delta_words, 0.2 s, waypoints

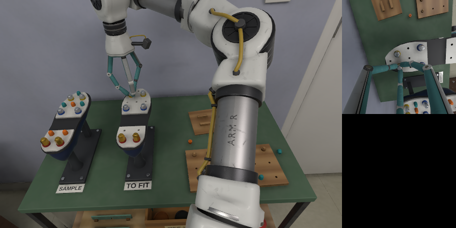R -162 413 574, 0 100 0, -63 0 -78, 10, tips 0 -11 198, 13 3 199, -7 9 198. Base. Camera 590, -4 67 74, 100 6 0

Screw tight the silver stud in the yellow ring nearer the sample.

R right 1 up 1 near 1 cw 2 open 8t500520492i468494487m519477488 B500500500
